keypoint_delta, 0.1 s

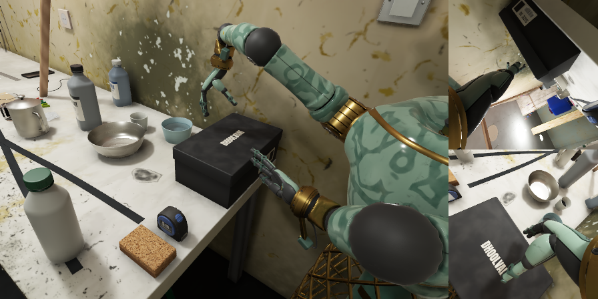R 8 297 692, 43 85 -31, -83 51 24, 81, tips 13 -10 103, 18 89 104, 3 90 105. L 70 346 416, -98 14 12, -9 20 -98, 24, tips 47 -87 62, 22 -118 84, 3 -129 86. Camera 1235, 4 54 84, 100 -7 0

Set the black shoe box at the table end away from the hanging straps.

R496507509499494490506500498 L505518502496479521508487530t500500500i500498497
